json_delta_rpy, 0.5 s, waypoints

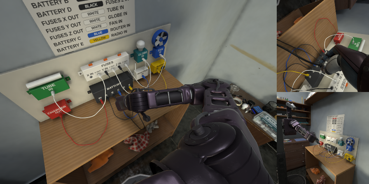R 420 -216 996, 48 -57 -66, 45 81 -37, 0, tips 2 32 102, 14 46 105, 5 38 53, -9 36 47, -18 35 43. Base. Head -37 50. Camera 111 -49 1498, 51 -38 -77, -60 -80 0

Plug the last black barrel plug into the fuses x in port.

{"arm": {"position": {"x": 106.7, "y": 77.0, "z": 33.8}, "rotation": {"roll": -2.8, "pitch": 5.3, "yaw": 19.0}, "grip": 0.01, "thumb": {"thumb_x": 9.5, "thumb_y": 16.7, "thumb_z": -5.9}, "index": {"index_x": 2.3, "index_y": -15.7, "index_z": -7.9}, "middle": {"middle_x": 0.0, "middle_y": -0.2, "middle_z": 0.3}, "ring": {"ring_x": -0.2, "ring_y": 0.1, "ring_z": -0.3}, "little": {"little_x": 0.3, "little_y": 0.1, "little_z": 0.1}}}
